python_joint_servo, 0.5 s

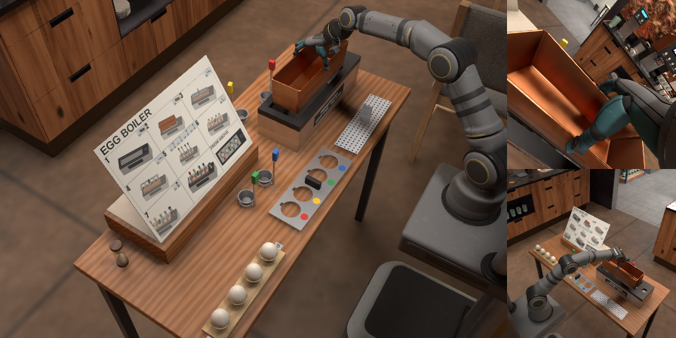R joints 25 41 7 64 11 41 -26, 637 -172 211, 0 0 -100, 100 -3 0, 81, tips 12 -12 102, 18 96 99, 4 96 101. Torso joints 548. Base. Camera 108 962 1180, 35 -54 -77, -84 -54 -1
arm.servo_j([0.441, 0.709, 0.122, 1.125, 0.195, 0.708, -0.453])
arm.gripper.move(0.081)
arm.move_thumb(0.012, -0.012, 0.102)
arm.move_index(0.018, 0.096, 0.099)
arm.move_middle(0.004, 0.096, 0.101)
torso.move(0.548)
base.move(0.000, 0.000, 0.000)

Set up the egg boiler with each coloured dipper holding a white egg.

arm.servo_j([0.440, 0.705, 0.121, 1.126, 0.194, 0.709, -0.450])
arm.gripper.move(0.080)
arm.move_thumb(0.012, 0.007, 0.105)
arm.move_index(0.018, 0.084, 0.103)
arm.move_middle(0.004, 0.085, 0.103)
